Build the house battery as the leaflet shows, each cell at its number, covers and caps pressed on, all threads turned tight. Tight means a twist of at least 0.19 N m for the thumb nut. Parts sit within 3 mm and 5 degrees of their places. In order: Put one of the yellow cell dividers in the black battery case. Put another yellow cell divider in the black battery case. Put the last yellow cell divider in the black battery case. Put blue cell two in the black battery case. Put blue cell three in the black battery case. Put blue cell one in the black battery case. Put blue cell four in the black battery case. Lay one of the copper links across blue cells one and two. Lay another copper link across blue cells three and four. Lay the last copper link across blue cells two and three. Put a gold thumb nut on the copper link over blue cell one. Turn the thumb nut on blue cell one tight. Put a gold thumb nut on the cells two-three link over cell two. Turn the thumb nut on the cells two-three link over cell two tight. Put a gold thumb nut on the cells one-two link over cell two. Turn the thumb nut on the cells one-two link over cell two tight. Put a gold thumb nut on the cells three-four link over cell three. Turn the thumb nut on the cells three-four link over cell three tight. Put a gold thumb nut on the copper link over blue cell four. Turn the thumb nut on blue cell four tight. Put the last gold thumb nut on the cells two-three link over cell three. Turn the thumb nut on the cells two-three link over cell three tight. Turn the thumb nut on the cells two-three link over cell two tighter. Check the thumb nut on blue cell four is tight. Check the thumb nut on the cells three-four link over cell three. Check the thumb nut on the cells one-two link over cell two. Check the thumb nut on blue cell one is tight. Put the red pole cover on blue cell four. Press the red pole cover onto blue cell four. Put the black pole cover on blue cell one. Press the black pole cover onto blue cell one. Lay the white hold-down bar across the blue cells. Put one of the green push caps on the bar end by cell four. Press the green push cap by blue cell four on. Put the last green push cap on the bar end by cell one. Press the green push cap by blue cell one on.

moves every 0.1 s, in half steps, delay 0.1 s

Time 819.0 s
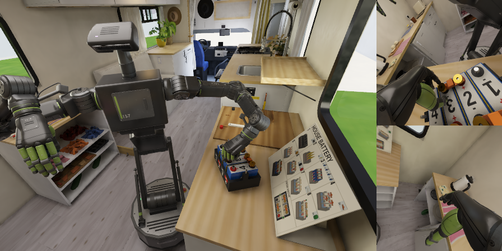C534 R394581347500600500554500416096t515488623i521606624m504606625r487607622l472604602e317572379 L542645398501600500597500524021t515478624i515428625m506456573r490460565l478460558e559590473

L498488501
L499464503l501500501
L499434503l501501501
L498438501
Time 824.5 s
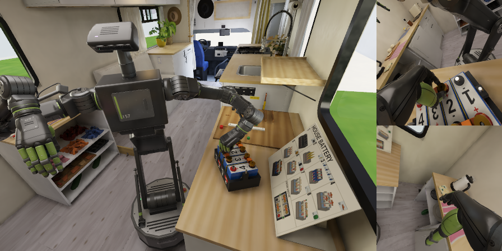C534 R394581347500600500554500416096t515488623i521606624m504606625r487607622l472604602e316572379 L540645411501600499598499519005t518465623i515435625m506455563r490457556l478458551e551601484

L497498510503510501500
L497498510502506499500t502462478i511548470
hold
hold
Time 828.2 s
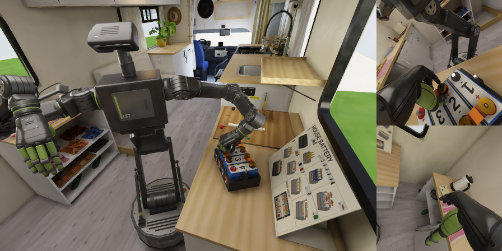C534 R394581347500600500554500416096t515488623i521606624m504606625r487607622l472604602e317572379 L540645411501600499600499492021t515477623i515425625m506456568r490460560l478460554e556595478

Lm500500504r500500502l500500503
Li500502500r500500502
Lr500500502l500500502
L498490501r500500502
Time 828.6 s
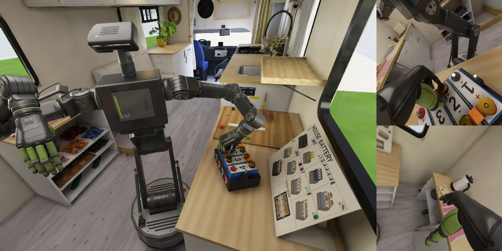C534 R394581347500600500554500416096t515488623i521606624m504606625r487607622l472604602e317572379 L540645411501600499600499492021t515478624i515428626m506456574r490460564l478461558e556595478

L498480501
L498462501
L498444501
L498454501
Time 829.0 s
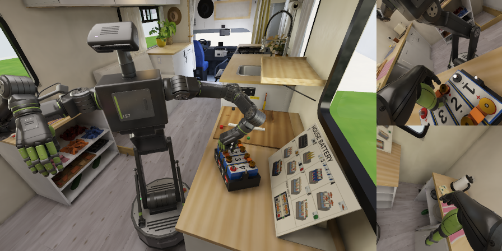C534 R394581347500600500554500416096t515488623i521606624m504606625r487607622l472604602e317572379 L540640411501600499600499492021t515478624i515428626m506456574r490460566l478461560e556595478

L499478503
hold
hold
L498500501
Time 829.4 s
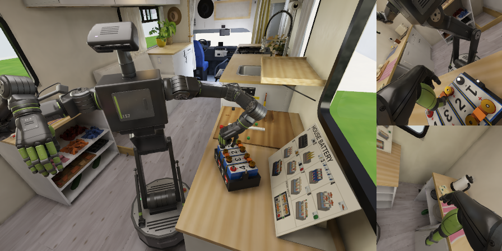C534 R394581347500600500554500416096t515488623i521606624m504606625r487607622l472604602e317572379 L540634411501600499600499492021t515478624i515428626m506456574r490460566l478461560e556595477

hold
L505498496t500499500i500501500
L521500482500494500500
L540502464500488500500
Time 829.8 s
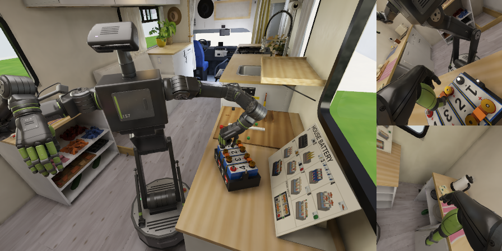C534 R394581347500600500554500416096t515488623i521606624m504606625r487607622l472604602e317572379 L541635410501600499600499492020t515478624i515428626m506456574r490460566l478461560e557594476

L557504452500484500500
L567504444500480500500
L569504439500480500500
L566504442500482500500
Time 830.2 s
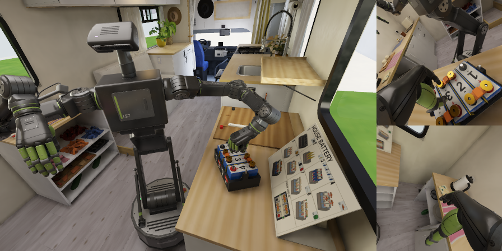C534 R394581347500600500554500416096t515488623i521606624m504606625r487607622l472604602e317572379 L552636401500600500600500504020t515477624i515429626m506456574r490460566l478461560e561587469

L557502452500484500500
L542500463499488498500
L519500482499494498500e501472474
L503498497
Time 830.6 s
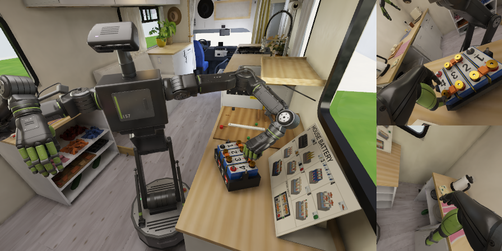C534 R394581347500600500554500416096t515488623i521606624m504606625r487607622l472604602e317572379 L565637390500600501599500515020t515477624i515429626m506456574r490460566l478461560e564567455

hold
hold
hold
hold
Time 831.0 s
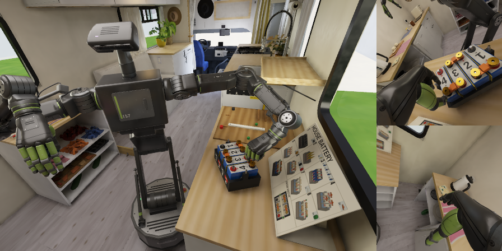C534 R394581347500600500554500416096t515488623i521606624m504606625r487607622l472604602e316572379 L566637390501600500599499516020t515477624i515429626m506456574r490460566l478461560e564567455

L495498504
hold
hold
hold
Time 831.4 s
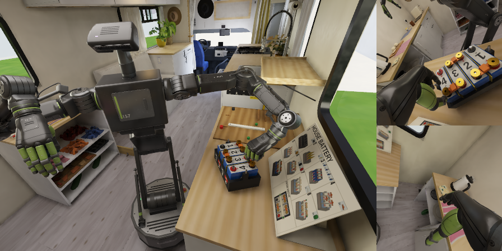C534 R394581347500600500554500416096t515488623i521606624m504606625r487607622l472604602e317572379 L566637390501600500599499516020t515477624i515429626m506456574r490460566l478461560e564568455

hold
L498506501500486500500
L498516501500474500500
L499516503498472501500
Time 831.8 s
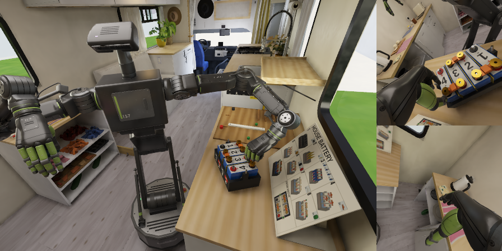C534 R394581347500600500554500416096t515488623i521606624m504606625r487607622l472604602e317572379 L566639390500600501597499525020t515477624i515429626m506456574r490460566l478461560e564571458

L499510503498472501500
L498512501500470500500
L498516501499470498500
L497516503499470498500
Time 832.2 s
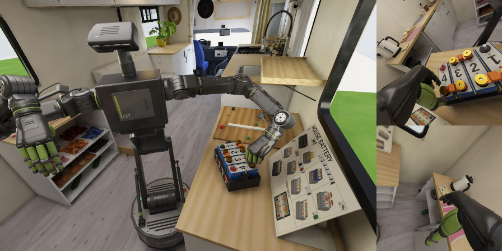C534 R394581347500600500554500416096t515488623i521606624m504606625r487607622l472604602e317572379 L566642390500600500590500543020t515477624i515429626m506456574r490460566l478461560e563578463

L498512501500474500500
L498506501500484500500
hold
hold
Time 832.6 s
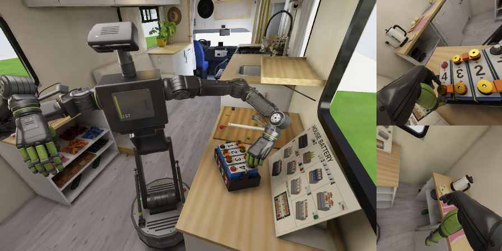C534 R394581347500600500554500416096t515488623i521606624m504606625r487607622l472604602e317572379 L566645390500600500582499557020t515477624i515429626m506456574r490460566l478461560e561585469

hold
Lt500495500i500506500
hold
Li500507500
Lt500496500i500507500
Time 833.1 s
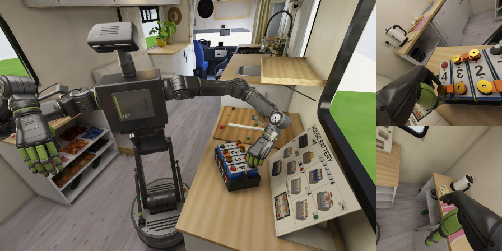C534 R394581347500600500554500416096t515488623i521606624m504606625r487607622l472604602e317572379 L566645390501600500582499557013t515473624i515434626m506456574r490460566l478461560e561585468

Lt500496500i500502499
Lt500496500
Lt502483495i504521493m500500499r500500499l501500499
Lt504466485i508538482m500500497r500500497l501500497
Lt506454473i510548469
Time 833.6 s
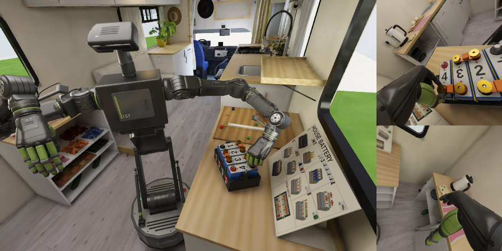C534 R394581347500600500554500416096t515488623i521606624m504606625r487607622l472604602e317572379 L566645390501600500582499557008t516470624i516437626m507456573r490460564l479461559e561585468

Lt506455474m500500497r500500497
Lm500500497r500500497l500500498
L496496506t511459476i511547470m500500497l500500498
Lm500500497r500500497l501499498
